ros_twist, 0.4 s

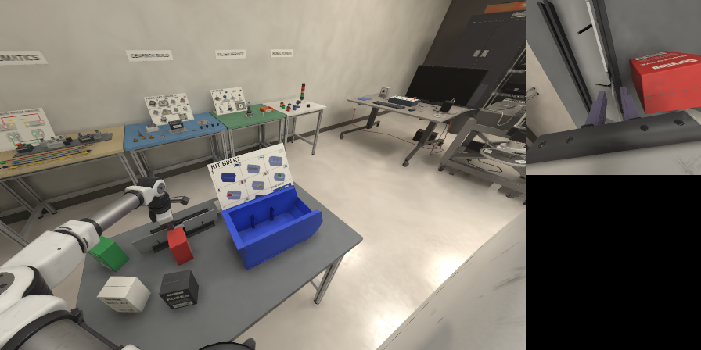R 822 76 91, 5 0 -100, -100 -6 -5, 25. Base. Head -28 36. Camera 247 -41 685, 71 -38 -59, -47 -88 0

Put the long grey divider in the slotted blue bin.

twist: {linear: {x: 0.057, y: -0.047, z: 0.004}, angular: {x: 0.00, y: 0.10, z: 0.00}}
gripper: {position: 0.025}
cmd_vel: {linear: {x: 0.000, y: 0.000}, angular: {z: 0.000}}
head: {pan: 0.00, tilt: 0.00}
